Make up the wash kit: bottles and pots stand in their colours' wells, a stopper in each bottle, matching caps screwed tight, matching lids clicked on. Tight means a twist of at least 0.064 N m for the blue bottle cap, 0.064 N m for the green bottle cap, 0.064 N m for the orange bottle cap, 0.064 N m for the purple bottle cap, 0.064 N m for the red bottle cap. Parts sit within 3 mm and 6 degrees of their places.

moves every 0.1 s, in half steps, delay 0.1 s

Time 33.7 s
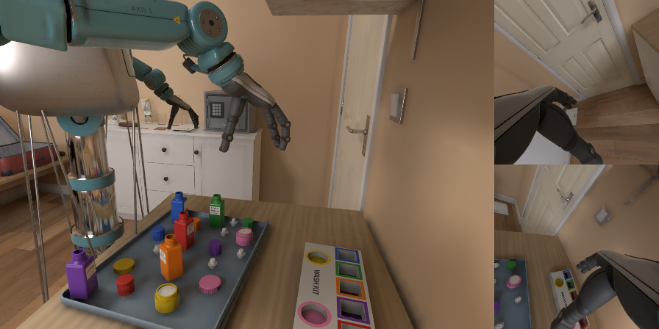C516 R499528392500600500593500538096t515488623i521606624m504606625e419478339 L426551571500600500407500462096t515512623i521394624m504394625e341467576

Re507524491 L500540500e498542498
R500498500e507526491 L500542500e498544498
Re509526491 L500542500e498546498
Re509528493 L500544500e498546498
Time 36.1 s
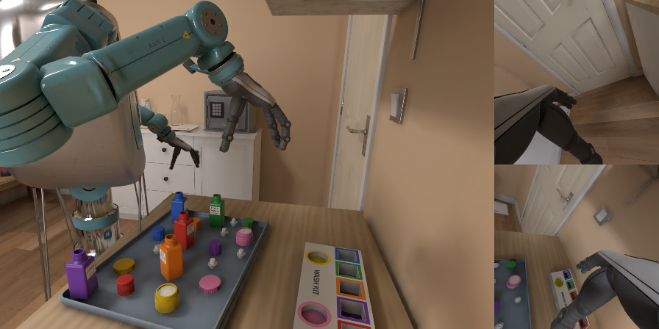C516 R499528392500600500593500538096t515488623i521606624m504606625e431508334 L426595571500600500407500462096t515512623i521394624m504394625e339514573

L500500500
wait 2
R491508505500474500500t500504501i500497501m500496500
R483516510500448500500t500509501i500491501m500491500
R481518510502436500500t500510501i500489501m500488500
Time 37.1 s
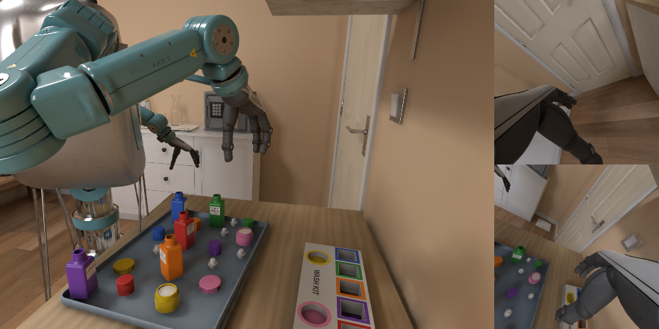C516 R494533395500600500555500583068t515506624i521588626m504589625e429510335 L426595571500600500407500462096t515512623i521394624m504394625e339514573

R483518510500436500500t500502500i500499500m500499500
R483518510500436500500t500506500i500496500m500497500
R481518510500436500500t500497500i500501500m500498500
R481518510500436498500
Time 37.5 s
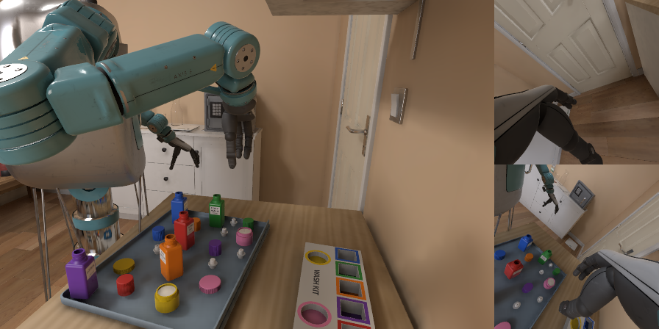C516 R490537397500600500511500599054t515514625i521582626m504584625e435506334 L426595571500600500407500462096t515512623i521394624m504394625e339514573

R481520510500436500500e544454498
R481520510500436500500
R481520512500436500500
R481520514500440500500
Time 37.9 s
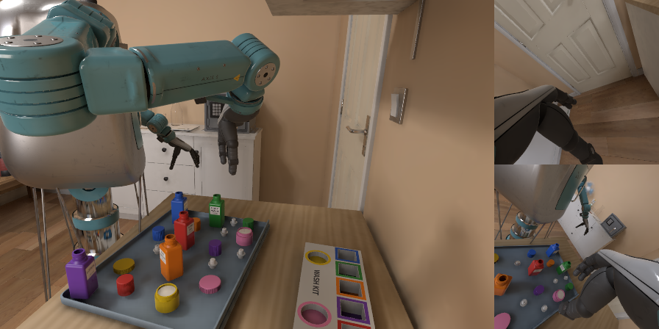C516 R486541400500600500465500594057t515511625i521583626m504583625e445495334 L426595571500600500407500462096t515512623i521394624m504394625e339514573

R483520510500448500500
R481520508500448498500e568354529
R475524512500444498500
R466532523500438500500
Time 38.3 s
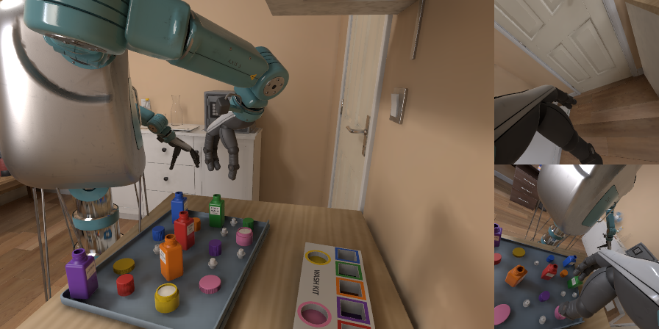C516 R482545402500600500431500572057t515511625i521583626m504583625e459469340 L426595571500600500407500462096t515512623i521394624m504394625e339514573

R459538526500436500500
R447548533502442500500
R430562541502460500500
R423568545
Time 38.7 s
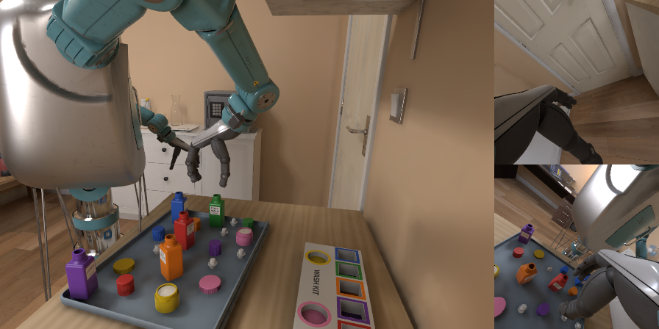C516 R472555408500600500407500537057t515511625i521583626m504583625e474464355 L426595571500600500407500462096t515512623i521394624m504394625e339514573

R430566541500510500500
R447558531500524500500
R470552515
R489540505e516520518
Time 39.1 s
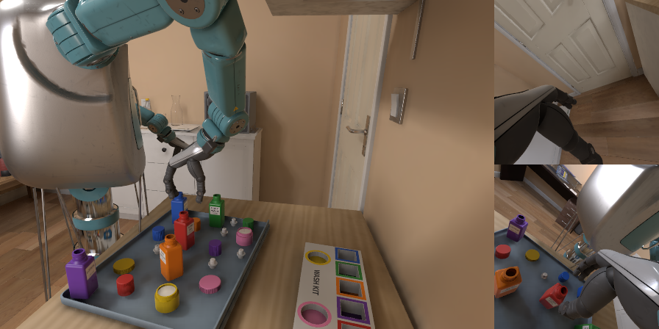C516 R458568416500600500409500541057t515511625i521583626m504583625e480469362 L426595571500600500407500462096t515512623i521394624m504394625e339514573

R500524502502502500500e513508515
R502512500e507500511
Re502500504
hold
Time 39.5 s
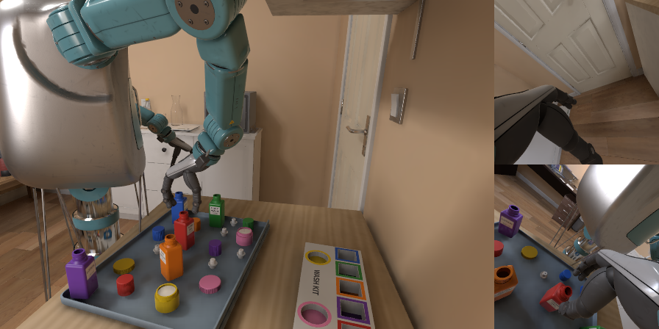C516 R458573416500600500409500542057t515511625i521583626m504583625e482470365 L426595571500600500407500462096t515512623i521394624m504394625e339514573

hold
R500498500
R500490500e493500487 L500490500e493500491
R500474500e491484489 L500474500e488494483
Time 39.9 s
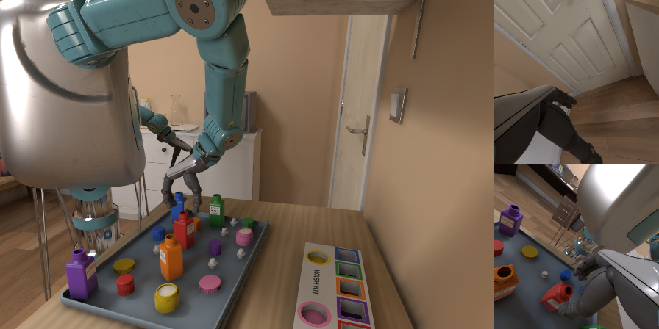C516 R458572416500600500409500542057t515511625i521583626m504583625e481470364 L426594571500600500407500462096t515512623i521394624m504394625e338514572

R500458500e494460499 L500458500e486484479
R500450500e497444508 L498450500e486476481
R500452500e497442510 L500452500e488474483
R502500502500500500500 L502500502e502496504
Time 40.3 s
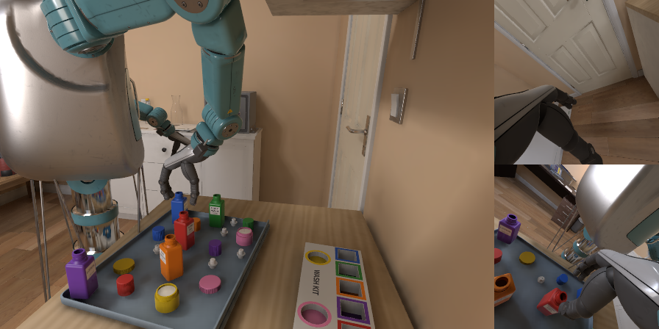C516 R457567416499600500410499543057t515511625i521583626m504583625e480465363 L426588571499600500407499462096t515512623i521394624m504394625e336513568

hold
L502500502
hold
hold
R502502500 L502502500
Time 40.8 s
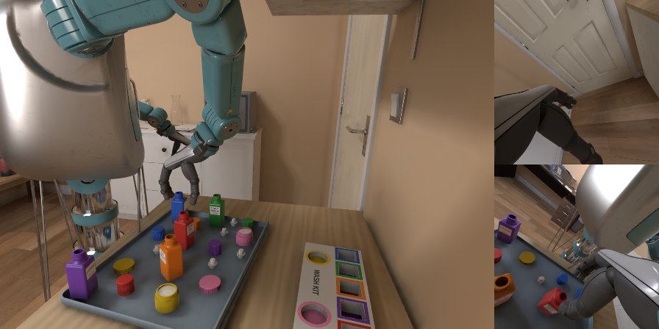C516 R457567416499600500410499543057t515511625i521583626m504583625e481465363 L426588571500600500407500462096t515512623i521394624m504394625e337512570

R500508500e500512498 L502510500e492526483
R500518500e500522496 L500518500e485548466
R500518500e501524494 L498518500e486552462
Le489538469
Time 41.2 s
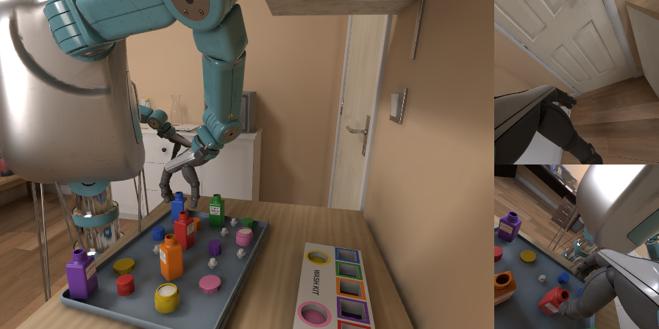C516 R457570416499600500409499542057t515511625i521583626m504583625e481468362 L426591571500600500407500462096t515512623i521394624m504394625e335520564

hold
hold
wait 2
R500500498
R505498492498502500500
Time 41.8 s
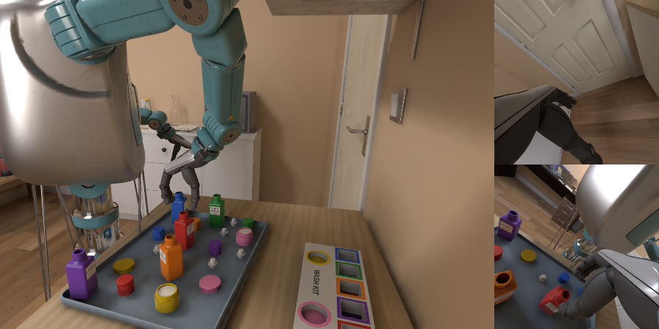C516 R457570416499600500410499543057t515511625i521583626m504583625e480469362 L426591571500600500407500462096t515512623i521394624m504394625e334522562

R510492481496504498500
R515488469494506497500
R518484458494508497500e462494452
R519480450492510497500e451500443
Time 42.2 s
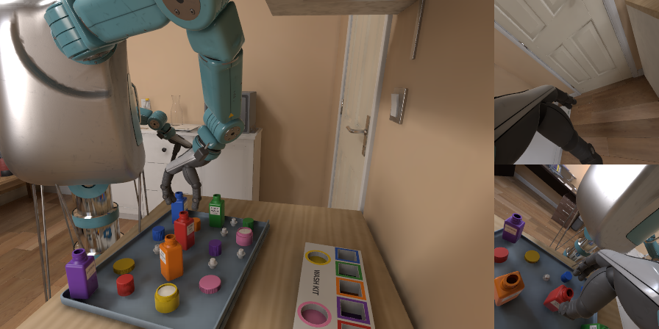C516 R460568411500600497411501545057t515511625i521583626m504583625e476467356 L426591571500600500407500462096t515512623i521394624m504394625e334522562

R513480445492510497500e442508438 L500500500
R507482446492510499500e434518435
R501484452494512499500
R496488461496512502500
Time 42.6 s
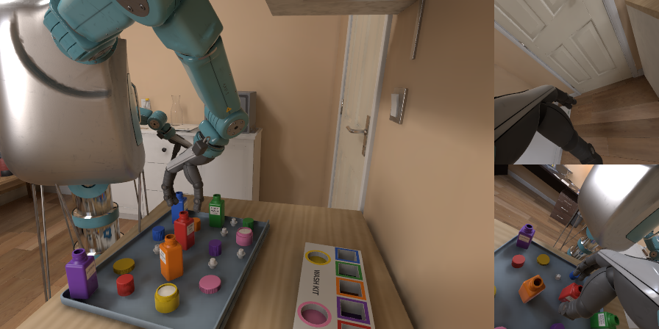C516 R462564399501600493415505552057t515511625i521583626m504583625e461471342 L426591571500600500407500462096t515512623i521394624m504394625e334522562

R488494475498508504500
R483502488500506504500e433580465
R481506506504502504500e438602480
R484508521506498505500e450606495
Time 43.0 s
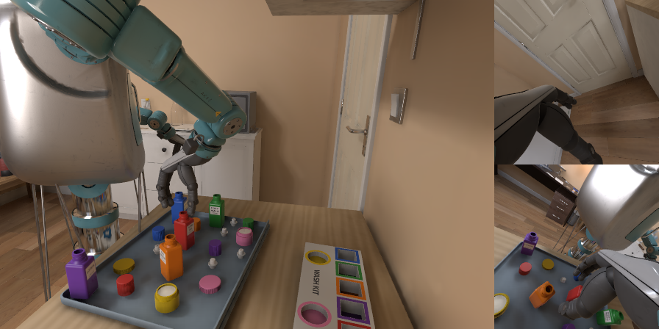C516 R460563395498600492418503557057t515511625i521583626m504583625e447487334 L426591571500600500407500462096t515512623i521394624m504394625e334522562

R489508535506494503500e470604515
R492508545506492503500e479604526
R495504552506488501500e494596538
R499502554504486498500e504584543
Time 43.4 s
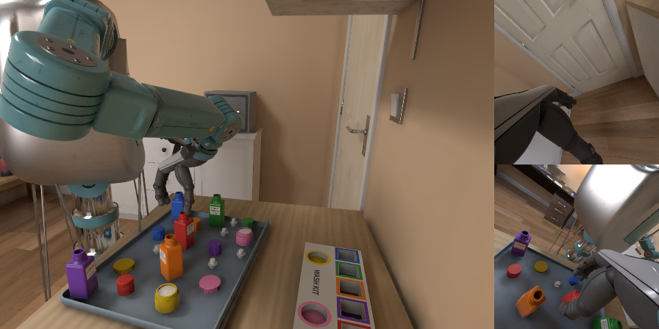C516 R457565403496600497415498553057t515511625i521583626m504583625e443509339 L426591571500600500407500462096t515512623i521394624m504394625e334522562

R503498551504488496500e510570547
R506496545502488496500e512556543
R505496537502490496500e512542537
R503496526502492496500e509530527
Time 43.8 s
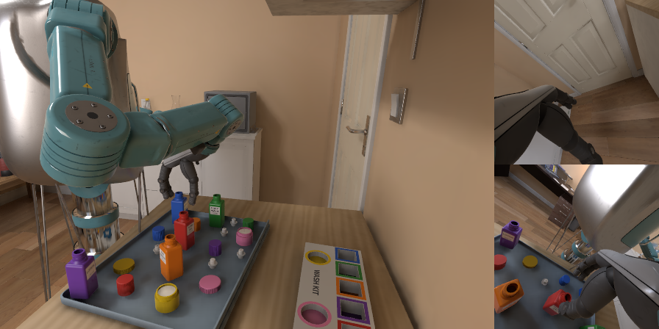C516 R458564414499600499411499545057t515511625i521583626m504583625e445521348 L426591571500600500407500462096t515512623i521394624m504394625e334522562

R503498514e504516516
R501498506
hold
hold
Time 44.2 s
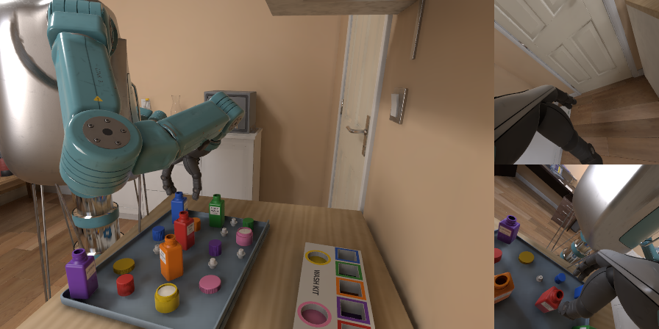C516 R458564416500600500410500543057t515511625i521583626m504583625e446523350 L426591571500600500407500462096t515512623i521394624m504394625e334522562

hold
R500516500500498500500e502494496
R500534500e507490493
R500538500e502496496
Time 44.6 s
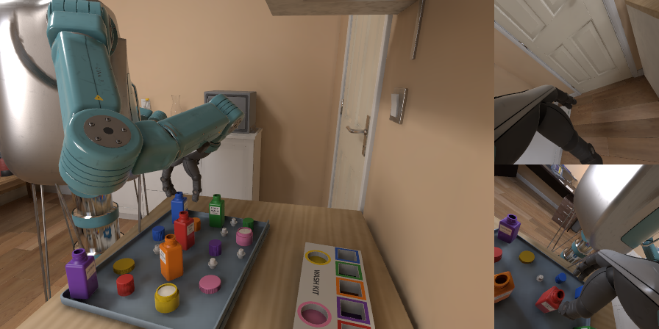C516 R458567416500600500409500542057t515511625i521583626m504583625e446522350 L426591571500600500407500462096t515512623i521394624m504394625e334522562

R500532500
R500522500
R500512500
R500506500
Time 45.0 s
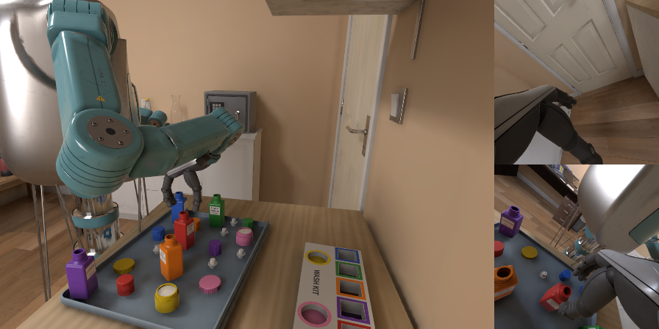C516 R458572416500600500409500542057t515511625i521583626m504583625e446523350 L426591571500600500407500462096t515512623i521394624m504394625e334522562

hold
hold
hold
R500516500t500505500i500495500m500495500
R498534500
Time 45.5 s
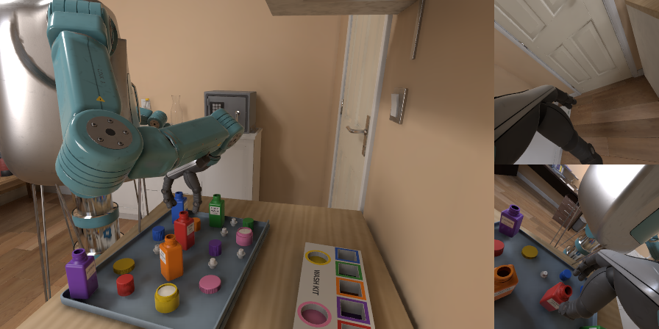C516 R458573416500600500409500542057t515511625i521583626m504583625e445524350 L426591571500600500407500462096t515512623i521394624m504394625e334522562

R498544500t500505500i500495500m500495500
R500544500t500504500i500495500m500495500
R500536500t500504500i500494500m500495500
R500526500t500504500i500494500m500495500
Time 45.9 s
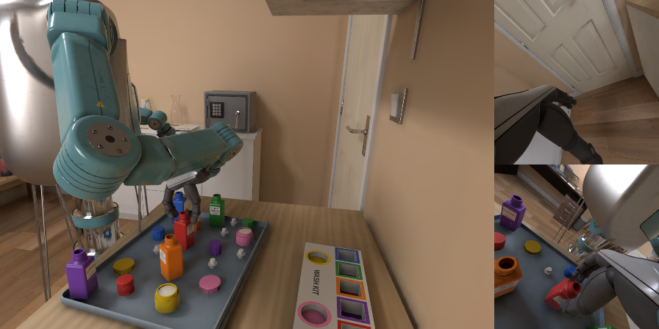C516 R458582416500600500409500542044t515517625i521576626m504576625e444526352 L426591571500600500407500462096t515512623i521394624m504394625e334522562

R500514500t500504500i500494500m500495500
Rt500504500i500494500m500495500
Rt500501500i500499500m500495500
R500496498t500503499i500497499m500499499
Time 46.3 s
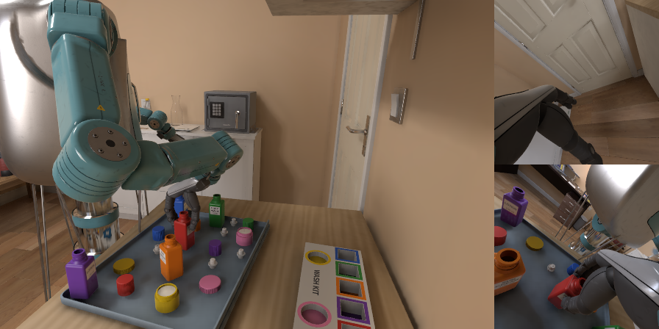C516 R458584416500600500409500542036t515520625i521570626m504570626e443527352 L426591571500600500407500462096t515512623i521394624m504394625e334522562

R504478496500496500500t501512498i500492498m500498499
R511460491500494500500t501519496i500488497m500496498
R533452473500494500500t501521495i499487497m500494498
R555456451500494500500t501521495i499486496m500493498
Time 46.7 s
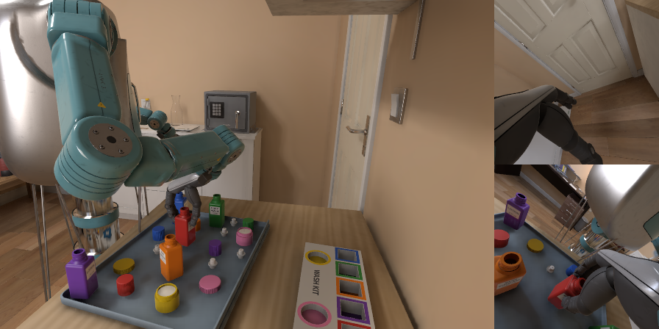C516 R460579415500600500408500539033t515521624i521569625m504570625e446523350 L426591571500600500407500462096t515512623i521394624m504394625e334522562

R579468431500502500500t502520495
R592482420500512500500
R596492417500528500500
R596494417498542500500
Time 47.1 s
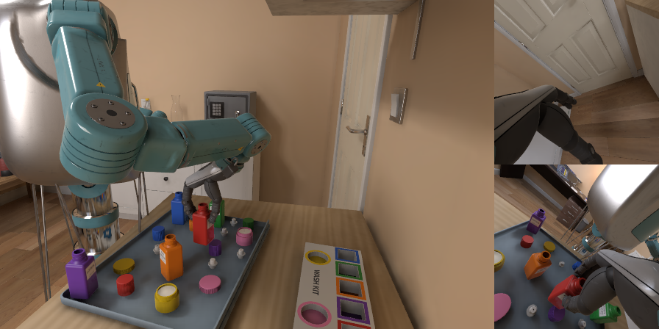C516 R477573400500600500410500544033t515522624i521569625m504570625e450515346 L426591571500600500407500462096t515512623i521394624m504394625e334522562

R590496422498554500500
R581496429498562498500
R570498438498564498500
R561498446500564498500
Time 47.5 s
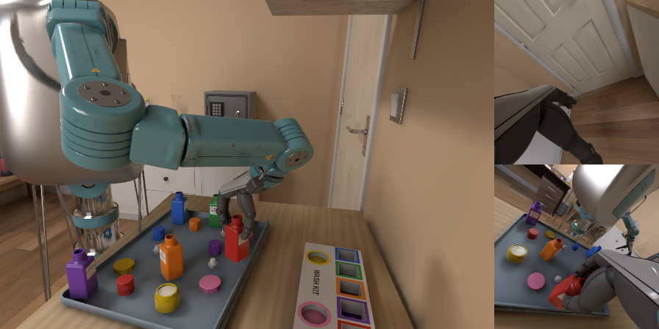C516 R495572384500600500435500576033t515522624i521569625m504570625e450511344 L426591571500600500407500462096t515512623i521394624m504394625e334522562

R557498451500566500500
R553496455498566500500
R548496458498564498500
R544498460498564498500
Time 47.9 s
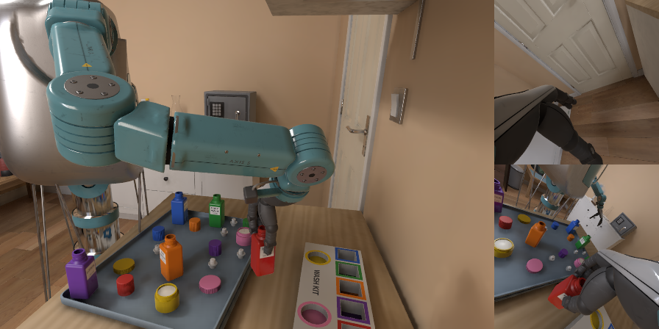C516 R507571374500600500478500597033t515522624i521569625m504570625e448510342 L426591571500600500407500462096t515512623i521394624m504394625e334522562

R544498462500564500500
R542498464500566500500
R541500466500566498500
R539498466500564498500
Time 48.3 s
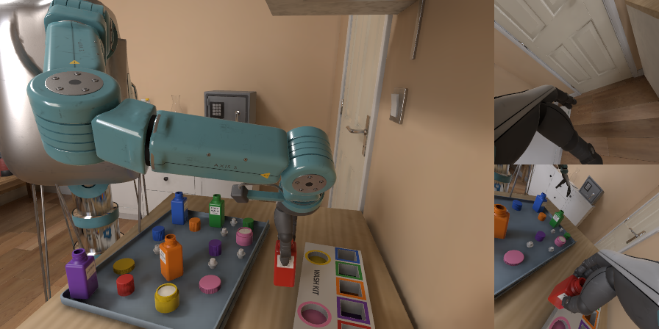C516 R517571366500600500526500597033t515522624i521569625m504570625e444509340 L426591571500600500407500462096t515512623i521394624m504394625e334522562

R537498465500564500500
R537498467498564500500
R537498467498566500500
R537498467500566498500
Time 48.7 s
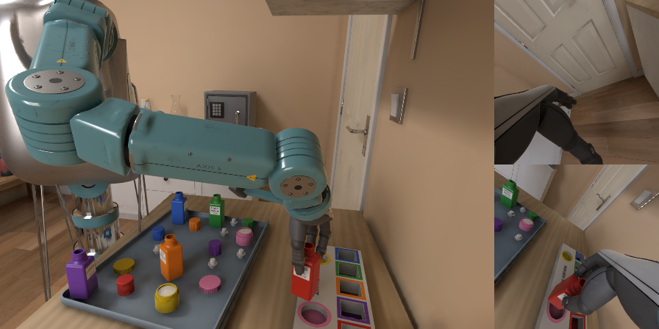C516 R525571359500600500567500574033t515522624i521569625m504570625e441508338 L426591571500600500407500462096t515512623i521394624m504394625e334522562

R537498469500566498500
R537498469500566500500
R537498469500564500500
R537500469500564498500e511504507
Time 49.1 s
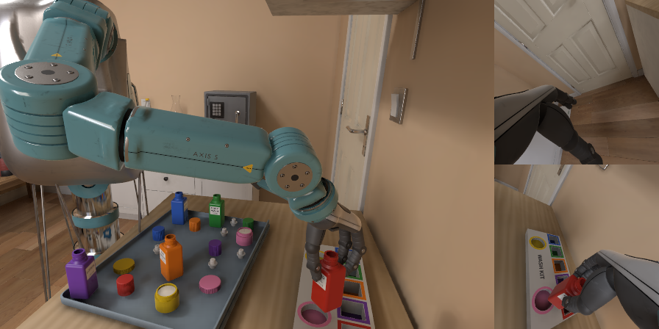C516 R533570352500600500594500534033t515522624i521569625m504570625e442506337 L426591571500600500407500462096t515512623i521394624m504394625e334522562

R535504471500566498500e515518513
R533512471500566500500e520528522
R526522476500556500500
R517528486500542500500
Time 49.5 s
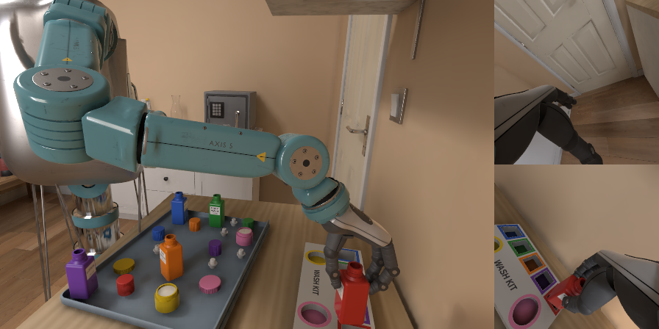C516 R540572346500600500599500489033t515522624i521569625m504570625e445511342 L426591571500600500407500462096t515512623i521394624m504394625e334522562

R507524495500522500500
R502512498
R498506500498502500500
hold
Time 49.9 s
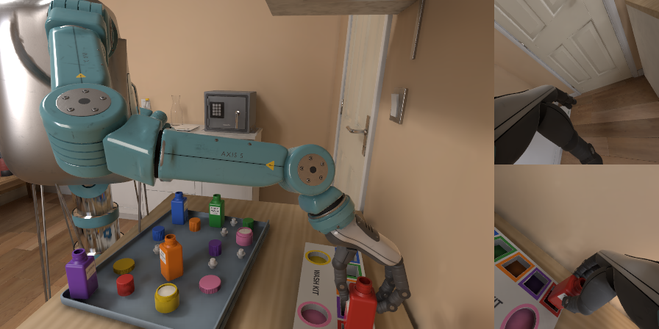C516 R541576345500600500597500475033t515522624i521569625m504570625e447515344 L426591571500600500407500462096t515512623i521394624m504394625e334522562

hold
hold
R500502500
R500506500502500500500
R500510500
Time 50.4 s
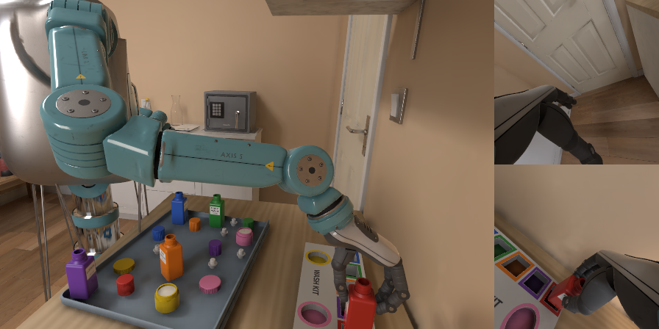C516 R541576345500600499597500474033t515522624i521569625m504570625e446515344 L426591571500600500407500462096t515512623i521394624m504394625e334522562

R500512500
R500512500
R500512500
R500512500
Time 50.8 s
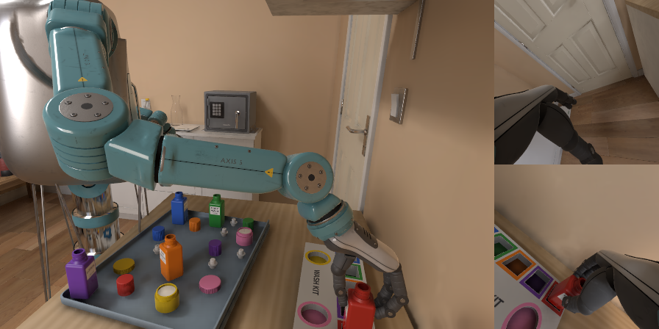C516 R541579345500600500597500474033t515522624i521569625m504570625e447516345 L426591571500600500407500462096t515512623i521394624m504394625e334522562

R500512500
R500512500
R500512500
R500512500
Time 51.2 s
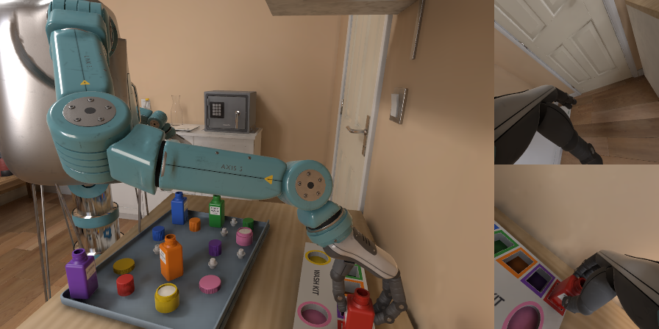C516 R541581345500600500597500474033t515522624i521569625m504570625e447517346 L426591571500600500407500462096t515512623i521394624m504394625e334522562

R500512500
R500510500
R500510500
R500508500
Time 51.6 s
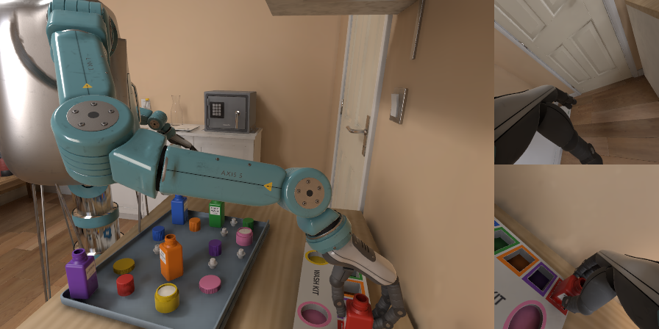C516 R541584345500600500597500474033t515522624i521569625m504570625e447519347 L426591571500600500407500462096t515512623i521394624m504394625e334522562

hold
R500502500
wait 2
Rt501510498i500493498m500497499
R500500500t500499500i500499500m500499500
Ri500501500m500501500
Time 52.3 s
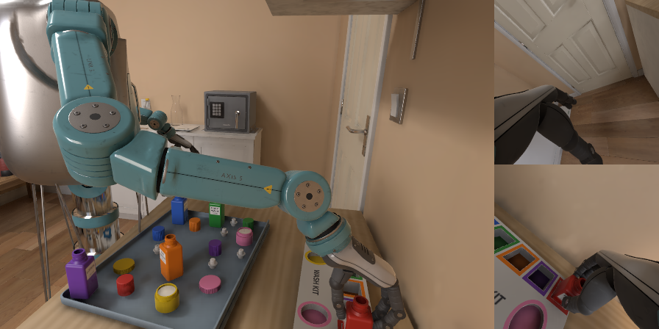C516 R541584345500600500597500474034t515520624i521569625m504570625e447519347 L426591571500600500407500462096t515512623i521394624m504394625e334522562

R500498500t500499500i500502500m500502500
Rt500499500i500503500m500503500
R500494500t500498500i500503500m500503500
R500472500t500492500i500509500m500509500
R498448498t500492500i500510500m500510500
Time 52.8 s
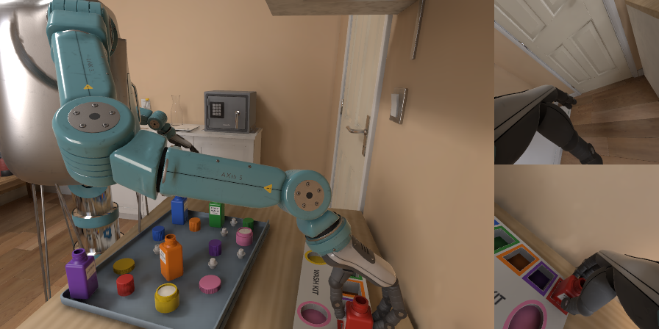C516 R541583345500600500597500474040t515518624i521573625m504573625e447518346 L426591571500600500407500462096t515512623i521394624m504394625e334522562

R484424496500490500500i500508500
R466416499500478500500
R437438506500468500500e436470460
R413466510502460500500e409518481 L500500500
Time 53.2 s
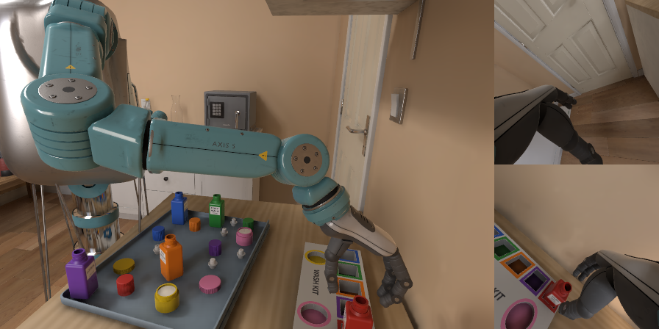C516 R537568344501600500599499484057t515511624i521582625m504583625e439509338 L426591571500600500407500462096t515512623i521394624m504394625e334522562

R391486508502454502500e392526490
R376492510500446502500e386510491
R368494513500442500500
R366496517500442500500
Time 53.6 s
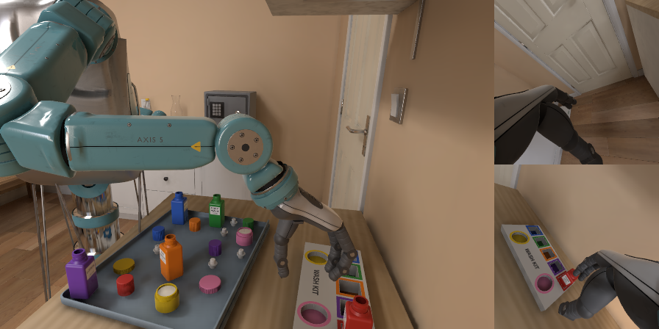C516 R513564347500600500598500520057t515511624i521582625m504583625e415512336 L426591571500600500407500462096t515512623i521394624m504394625e334522562

R367496521500442500500e396498512
R369498526500442502500e403516529
R369498530502442502500e409532546
R368498534502444502500e416536556
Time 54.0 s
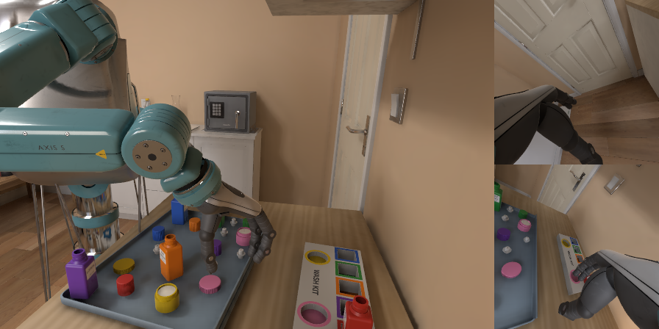C516 R485563352500600499582500558057t515511624i521582625m504583625e394515341 L426591571500600500407500462096t515512623i521394624m504394625e334522562

R370498536502446502500e420526557
R370498538502450502500e424520561
R372500540500452502500e425518569
R371500542500454502500e423500565
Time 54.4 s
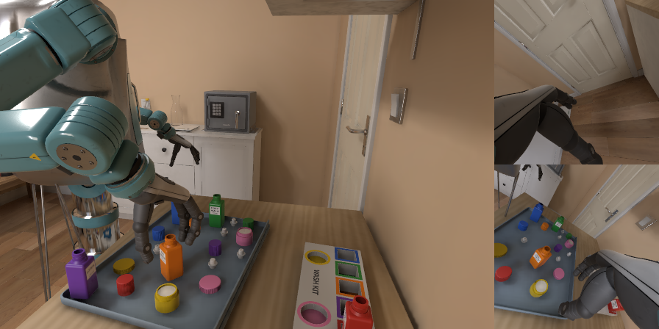C516 R458563359501600500554500584057t515511624i521582625m504583625e377519354 L426591571500600500407500462096t515512623i521394624m504394625e334522562

R371500544502456502500e420476559
R371504544502458502500
R382514541502462502500
R398526538502468500500
